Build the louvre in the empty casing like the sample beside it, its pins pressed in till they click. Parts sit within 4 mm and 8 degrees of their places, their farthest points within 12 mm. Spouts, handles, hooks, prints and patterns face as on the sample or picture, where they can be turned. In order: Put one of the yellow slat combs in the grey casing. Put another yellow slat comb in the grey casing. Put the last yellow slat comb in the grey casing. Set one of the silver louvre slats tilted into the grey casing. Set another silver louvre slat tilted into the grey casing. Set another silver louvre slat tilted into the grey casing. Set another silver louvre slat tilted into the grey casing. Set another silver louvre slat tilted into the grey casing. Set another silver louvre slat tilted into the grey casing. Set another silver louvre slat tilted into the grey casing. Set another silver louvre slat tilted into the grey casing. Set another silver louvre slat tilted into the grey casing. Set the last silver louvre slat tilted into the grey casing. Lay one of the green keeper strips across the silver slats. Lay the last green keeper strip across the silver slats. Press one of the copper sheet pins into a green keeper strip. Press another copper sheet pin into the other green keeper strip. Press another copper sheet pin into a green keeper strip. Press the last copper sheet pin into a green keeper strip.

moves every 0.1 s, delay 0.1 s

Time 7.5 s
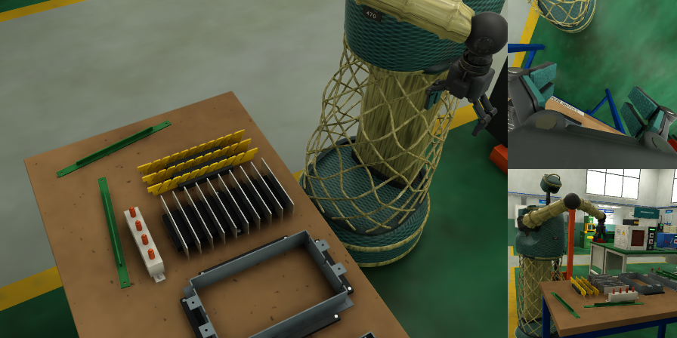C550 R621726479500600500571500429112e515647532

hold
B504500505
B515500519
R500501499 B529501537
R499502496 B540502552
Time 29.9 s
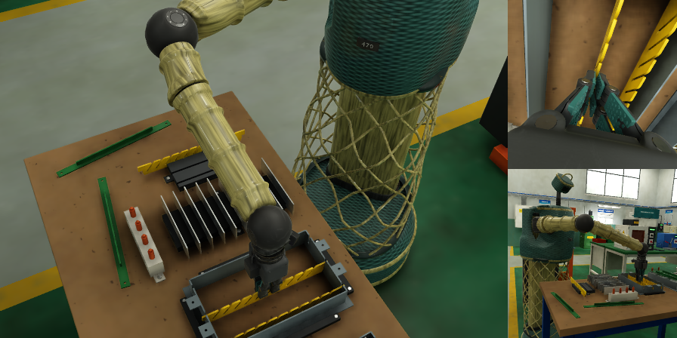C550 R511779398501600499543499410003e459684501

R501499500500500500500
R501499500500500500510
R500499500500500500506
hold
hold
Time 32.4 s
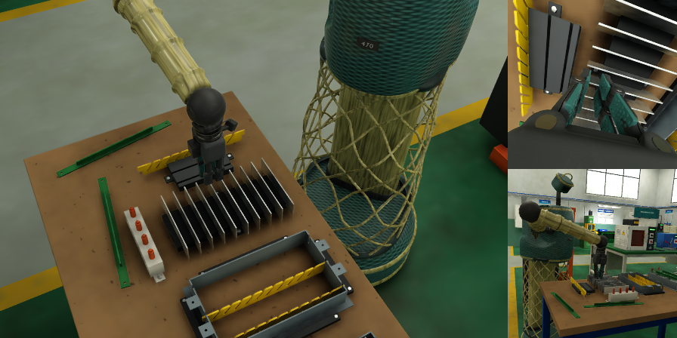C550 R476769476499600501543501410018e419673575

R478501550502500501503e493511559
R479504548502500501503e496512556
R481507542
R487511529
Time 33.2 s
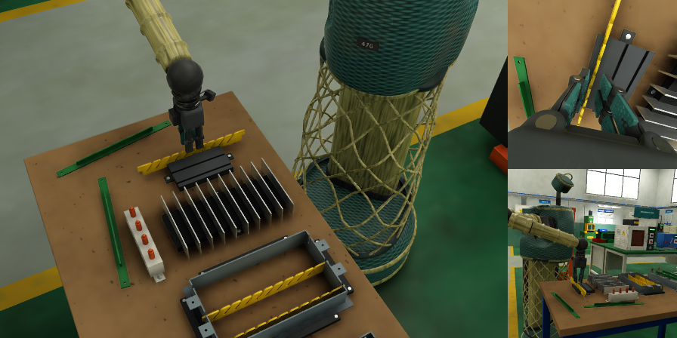C550 R462774506498600503543504410021e416681610

hold
hold
hold
R501499499
hold
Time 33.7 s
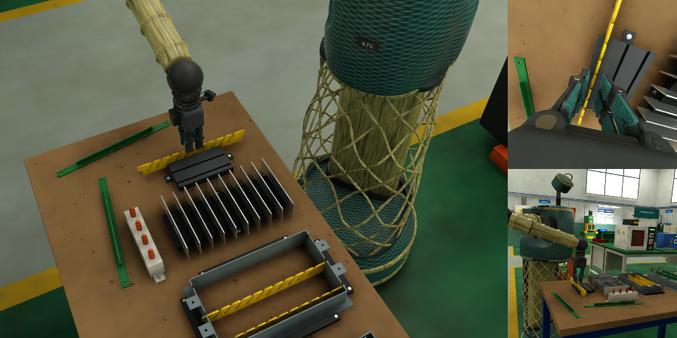C550 R462774506498600504543504410021e416681610

R501500499
hold
hold
hold
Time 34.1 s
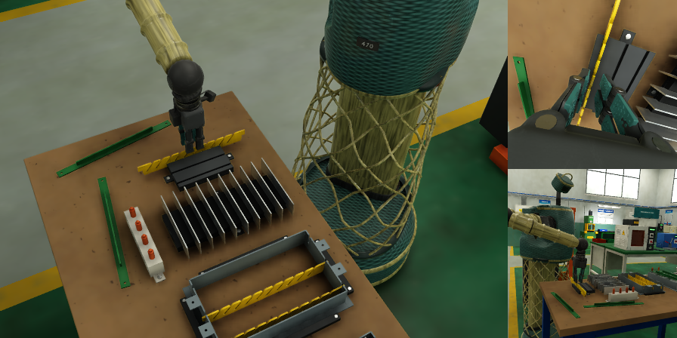C550 R462774506498600504543504410021e416680609

R501504500
R501509500
R500510501
R500509501
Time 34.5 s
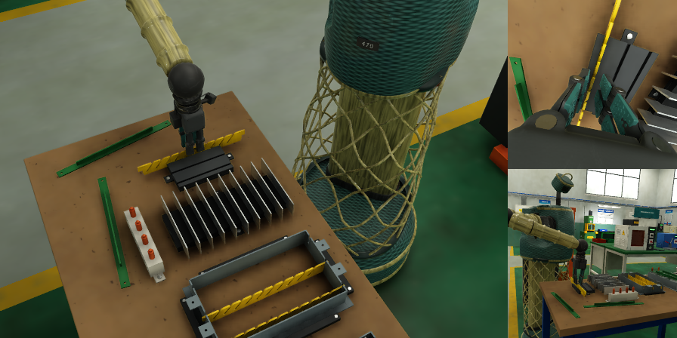C550 R462777506498600504543504410021e416681608

hold
hold
R501500499500501500479
hold
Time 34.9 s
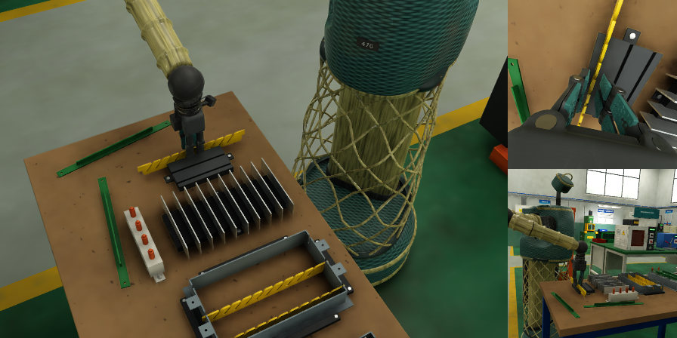C550 R462779506498600504543504410021e416682608

hold
R500499500
hold
hold
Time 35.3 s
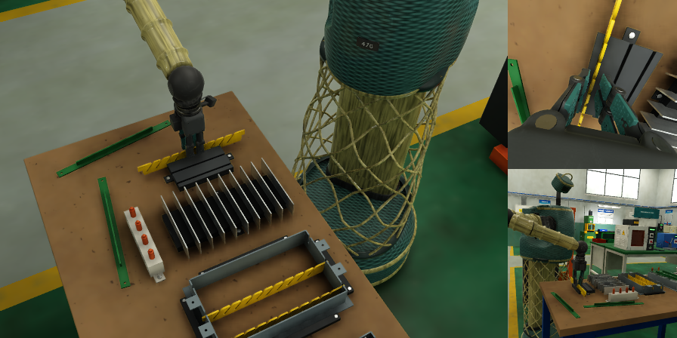C550 R462779506498600504542504410014e416682608

hold
hold
R501499500
R501494500
R500486500
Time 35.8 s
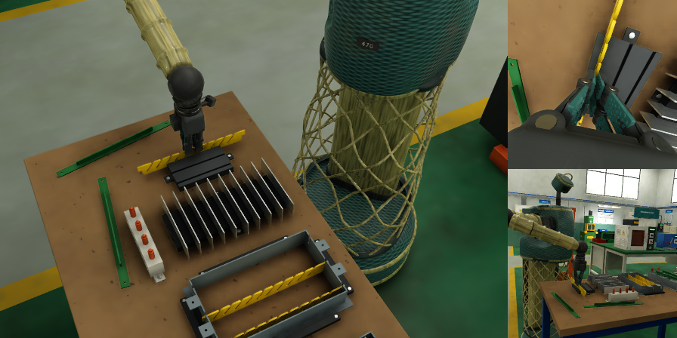C550 R462779506499600504543504410003e416682608

R500477500
R502471498500500500500
R507468487
R512470474e500486474
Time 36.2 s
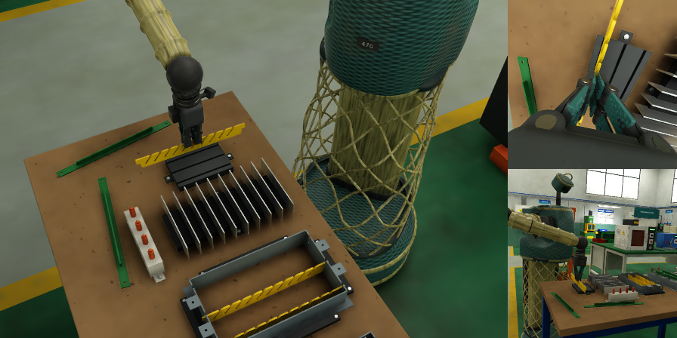C550 R462770506498600503543504410003e417679610

R517481462
R521494455
R523500451
R523500451
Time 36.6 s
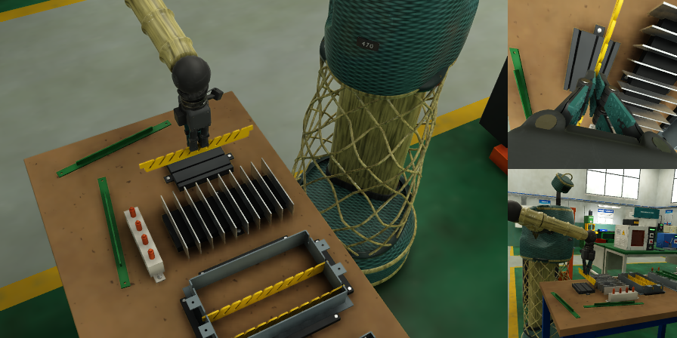C550 R469761491498600504543504410003e417672592

R522500452e510495445
R522500453e512498447
R522501452
R522501452
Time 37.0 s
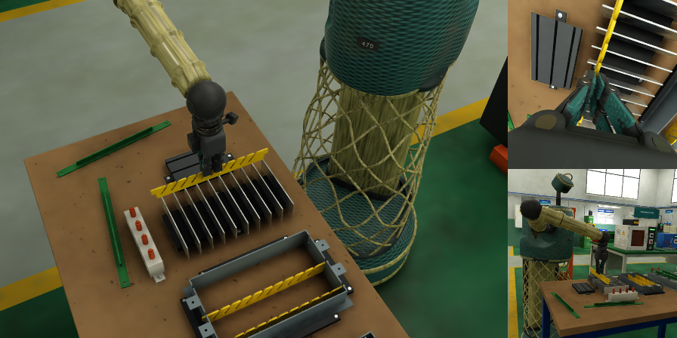C550 R479762470498600504543505410003e421669567

R522501452
R522500452
R522500452
R522501452
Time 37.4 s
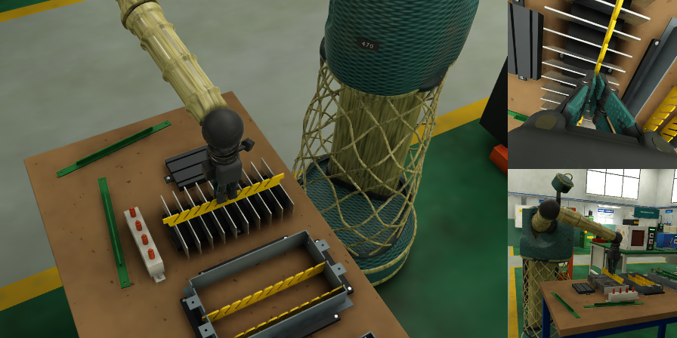C550 R488762449499600504543504410003e430668545

R522501452e524507457
R521500452
R520502455
R518504459
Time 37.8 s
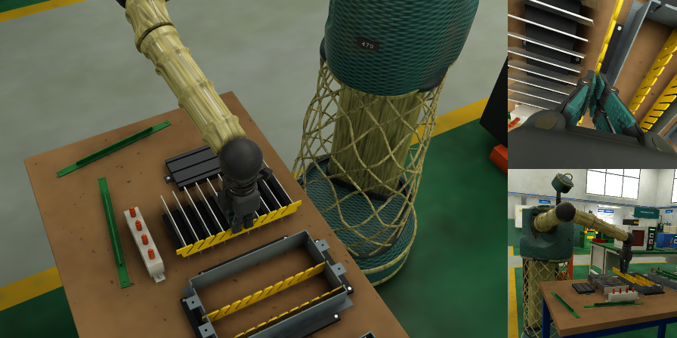C550 R498762428499600504543505410003e440670525

R513507471
R507508484
R502505494
hold
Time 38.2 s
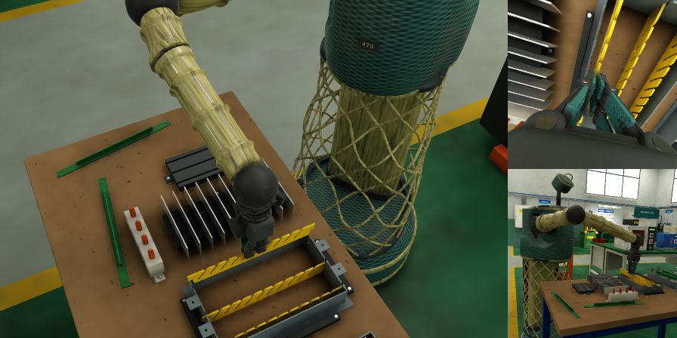C550 R504765415499600504543504410003e449673514

hold
hold
hold
hold
R499500501
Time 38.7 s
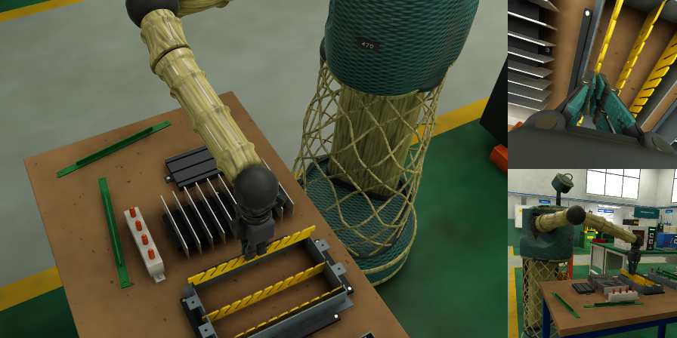C550 R504765414499600503543504410003e449673513

R499500501
hold
hold
R500500500499500500500
R500501501498499499500
